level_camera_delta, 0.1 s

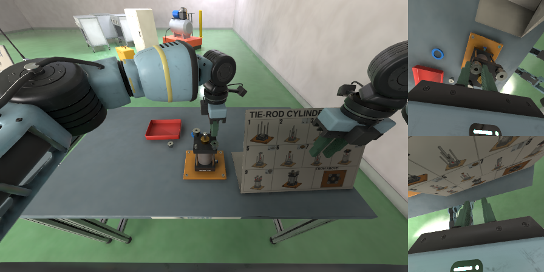R 311 284 225, -1 100 0, 100 1 -7, 26. L 35 328 359, 1 100 0, 10 0 -100, 25. Base. Head 0 45. Camera 504, 0 71 71, 100 0 0

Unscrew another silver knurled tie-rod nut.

R500500500 L500500500500500500510 B500500500
